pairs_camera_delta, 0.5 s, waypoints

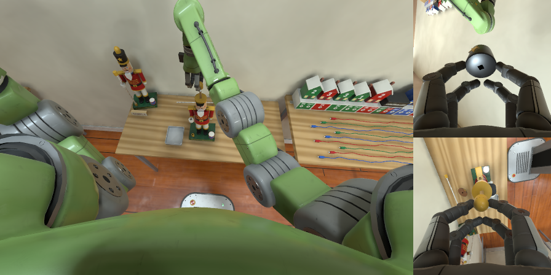R -46 -227 654, 0 43 90, -22 88 -42, 20, tips 18 -19 146, 18 17 146, -18 7 143, -18 -6 143. L -199 -294 208, 66 -49 56, -75 -49 45, 52, tips 18 31 147, 18 -36 147, -18 -11 142, -18 11 142. Base. Camera 939, 0 -43 -90

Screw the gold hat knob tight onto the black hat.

R: position x=+79 y=+3 z=-7 rotation rx=+0.0 ry=+0.3 rz=+0.7 grip=-14 thumb thumb_x=+0 thumb_y=+10 thumb_z=-4 index index_x=+0 index_y=-16 index_z=-6 middle middle_x=+0 middle_y=-4 middle_z=-2 ring ring_x=+0 ring_y=+5 ring_z=-2 | L: position x=+38 y=+10 z=+88 rotation rx=-4.0 ry=+1.0 rz=-3.1 grip=-14 thumb thumb_x=+0 thumb_y=-13 thumb_z=-3 index index_x=+3 index_y=+20 index_z=-4 middle middle_x=+0 middle_y=+1 middle_z=+0 ring ring_x=+0 ring_y=+0 ring_z=+0 | base forward=+1 left=+1 turn_left=+0.0
